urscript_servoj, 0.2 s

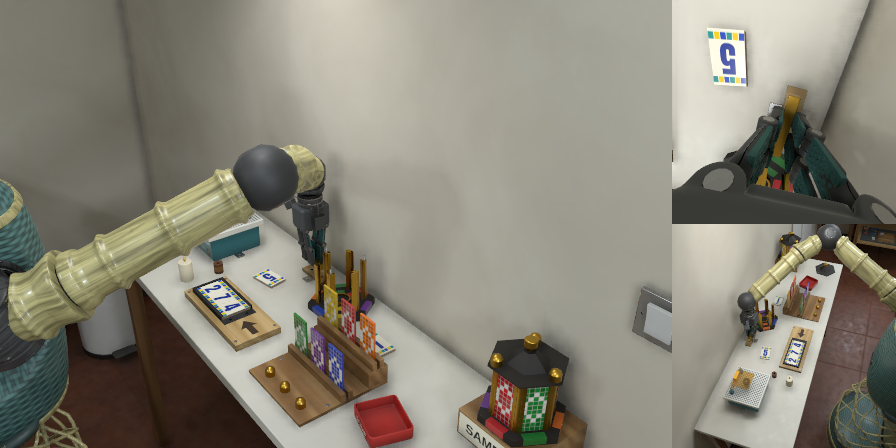R joints 117 20 52 88 119 65 -35, 816 -36 873, 0 0 -100, 100 -3 0, 13. Torso joints 537. Base. Camera 16 -1364 1789, 48 74 -47, 83 -56 -2
servoj([2.0415, 0.3465, 0.8999, 1.5438, 2.0692, 1.1346, -0.6027])
rq_move(225)
set_torso([0.537])
set_base([0.000, 0.000, 0.0000])

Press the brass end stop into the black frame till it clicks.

servoj([2.0862, 0.3636, 0.8799, 1.6081, 2.0824, 1.1195, -0.4506])
rq_move(254)
set_base([0.000, 0.000, 0.0001])
